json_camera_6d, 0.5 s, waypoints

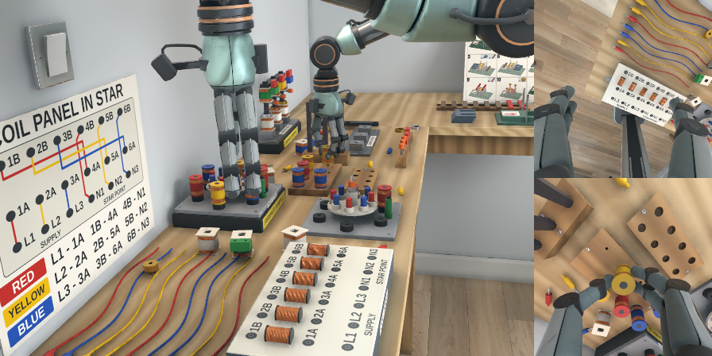R 146 -66 1449, 5 94 33, 56 24 -79, 20, tips 0 -20 145, 12 18 146, -12 16 146. L -35 -18 696, 6 94 32, -13 -31 94, 126, tips 0 75 145, 12 -74 147, -12 -74 147. Base. Camera 1288, -5 -94 -32
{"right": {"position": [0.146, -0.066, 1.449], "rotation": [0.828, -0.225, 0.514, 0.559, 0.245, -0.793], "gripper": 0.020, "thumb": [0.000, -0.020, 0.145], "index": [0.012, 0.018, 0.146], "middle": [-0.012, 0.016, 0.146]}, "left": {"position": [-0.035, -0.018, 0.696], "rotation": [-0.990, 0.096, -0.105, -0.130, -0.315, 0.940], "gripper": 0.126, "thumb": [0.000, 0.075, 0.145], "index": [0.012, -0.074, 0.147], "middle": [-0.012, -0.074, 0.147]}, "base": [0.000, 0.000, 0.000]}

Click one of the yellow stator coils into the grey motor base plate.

{"right": {"position": [0.140, -0.166, 1.404], "rotation": [0.832, -0.223, 0.508, 0.552, 0.250, -0.795], "gripper": 0.005, "thumb": [0.000, -0.008, 0.141], "index": [0.012, 0.009, 0.143], "middle": [-0.012, 0.007, 0.143]}, "left": {"position": [-0.035, -0.018, 0.695], "rotation": [-0.990, 0.095, -0.105, -0.130, -0.315, 0.940], "gripper": 0.126, "thumb": [0.000, 0.075, 0.145], "index": [0.012, -0.074, 0.147], "middle": [-0.012, -0.074, 0.147]}, "base": [0.001, 0.000, 0.000]}
